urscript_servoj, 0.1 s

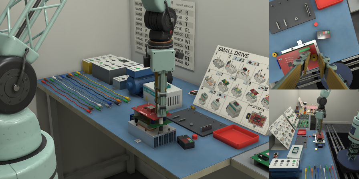R joints -13 37 123 0 19 40, 642 137 141, 0 0 -100, -47 -88 0, 29. Torso joints 191. Base. Camera -235 -977 734, 53 78 -34, 82 -57 -3
servoj([-0.2192, 0.6511, 2.1550, 0.0077, 0.3348, 0.7024])
rq_move(213)
set_torso([0.191])
set_base([0.000, 0.000, 0.0000])

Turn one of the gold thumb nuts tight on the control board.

servoj([-0.2191, 0.6516, 2.1540, 0.0074, 0.3363, 0.3449])
